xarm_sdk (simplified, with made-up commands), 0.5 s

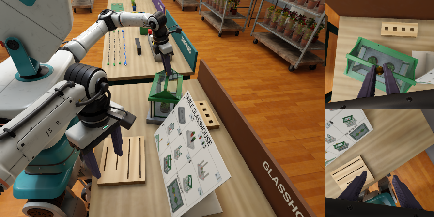R 301 -209 302, 0 0 -100, -57 -82 0, 72. L 494 351 257, 23 9 -97, 36 -93 0, 20. Base. Camera 428 -521 768, 4 75 -66, 100 -2 3
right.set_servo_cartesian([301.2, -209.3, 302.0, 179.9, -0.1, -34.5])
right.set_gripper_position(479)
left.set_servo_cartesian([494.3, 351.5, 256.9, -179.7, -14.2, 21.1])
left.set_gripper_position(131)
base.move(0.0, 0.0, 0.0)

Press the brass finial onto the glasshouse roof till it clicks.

right.set_servo_cartesian([301.2, -209.1, 301.7, 179.9, -0.1, -34.5])
left.set_servo_cartesian([494.4, 351.5, 243.7, -179.7, -14.2, 21.1])
left.set_gripper_position(2)
base.move(-0.3, 0.0, 0.0)
